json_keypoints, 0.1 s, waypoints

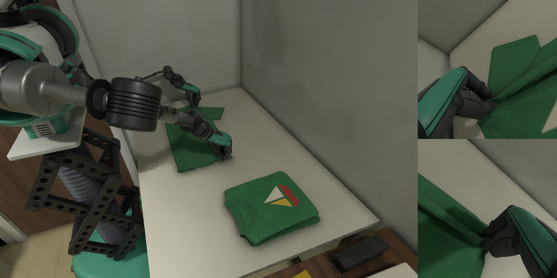R 516 -138 804, -2 1 -100, 100 0 -2, 0, tips 13 39 125, 22 51 126, 1 50 126, -12 47 122, -27 49 109. L 523 278 804, -2 -1 -100, -100 -1 2, 0, tips 15 -37 125, 22 -52 126, 4 -51 125, -13 -47 122, -28 -49 109. Base. Camera 305 -790 1419, 20 76 -62, 95 -31 -8
{"right": {"points": [517.7, -139.4, 924.0, 505.8, -137.8, 804.2, 525.8, -137.7, 803.9], "thumb": [13.1, 38.6, 124.8], "index": [21.6, 50.9, 125.9], "middle": [1.5, 50.0, 125.7], "ring": [-12.3, 46.9, 121.8], "little": [-27.2, 48.6, 109.3]}, "left": {"points": [525.6, 278.3, 923.9, 513.3, 277.5, 804.1, 533.3, 277.7, 803.7], "thumb": [15.4, -37.4, 124.9], "index": [22.2, -51.6, 126.1], "middle": [3.9, -50.7, 125.5], "ring": [-12.6, -47.0, 121.9], "little": [-28.1, -48.9, 109.5]}, "base": [0.0, 0.0, 0.000]}

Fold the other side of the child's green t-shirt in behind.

{"right": {"points": [515.2, -139.5, 950.4, 496.4, -138.2, 831.5, 516.4, -138.1, 830.0], "thumb": [20.2, 78.1, 103.4], "index": [18.4, 27.2, 113.9], "middle": [5.2, 38.2, 119.3], "ring": [-12.3, 46.4, 121.7], "little": [-27.1, 48.5, 109.3]}, "left": {"points": [524.1, 278.6, 951.6, 504.9, 277.9, 832.7, 524.9, 278.1, 831.2], "thumb": [19.9, -76.9, 103.4], "index": [18.1, -28.3, 114.9], "middle": [4.8, -40.3, 119.0], "ring": [-12.5, -47.7, 121.9], "little": [-28.0, -48.9, 109.5]}, "base": [-0.3, 0.4, 0.000]}
